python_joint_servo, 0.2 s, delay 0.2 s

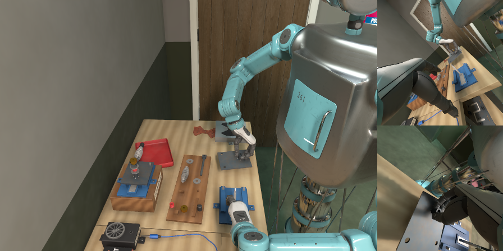R joints 25 52 -59 121 68 -81 -95, 238 -200 91, 25 -2 -97, -83 50 -23, 7, tips 15 34 125, 25 57 126, 7 56 125. L joints 29 32 -34 76 104 -77 -89, 403 138 131, -6 -44 -90, 11 89 -44, 96, tips 15 12 123, 24 -105 124, 6 -106 125. Torso joints 431. Base. Camera 657 649 825, -20 -82 -53, -97 25 -3
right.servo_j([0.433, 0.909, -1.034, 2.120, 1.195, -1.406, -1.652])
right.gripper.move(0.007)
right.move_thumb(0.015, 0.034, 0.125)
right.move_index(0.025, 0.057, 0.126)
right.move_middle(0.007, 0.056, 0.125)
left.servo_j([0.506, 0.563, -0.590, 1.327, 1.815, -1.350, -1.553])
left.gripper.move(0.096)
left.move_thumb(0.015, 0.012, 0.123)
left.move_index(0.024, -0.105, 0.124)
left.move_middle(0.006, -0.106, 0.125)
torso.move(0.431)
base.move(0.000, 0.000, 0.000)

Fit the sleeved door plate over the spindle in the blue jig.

right.servo_j([0.419, 0.846, -0.978, 2.171, 1.106, -1.369, -1.301])
right.gripper.move(0.000)
right.move_thumb(0.018, 0.055, 0.116)
right.move_index(0.022, 0.045, 0.121)
right.move_middle(0.006, 0.049, 0.121)
left.move_index(0.023, -0.106, 0.124)
